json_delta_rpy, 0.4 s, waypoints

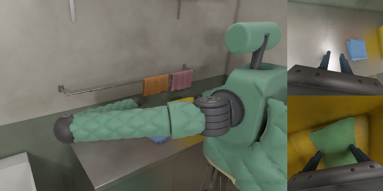R 636 -478 39, 0 0 -100, 20 98 0, 92. L 723 117 212, 42 -28 -86, -40 -91 10, 30. Base. Camera -270 881 948, 70 -59 -40, -64 -77 3

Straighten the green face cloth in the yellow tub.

{"right": {"position": {"x": 0.5, "y": 0.4, "z": -10.6}}, "left": {"position": {"x": 0.3, "y": -0.2, "z": -0.2}}}
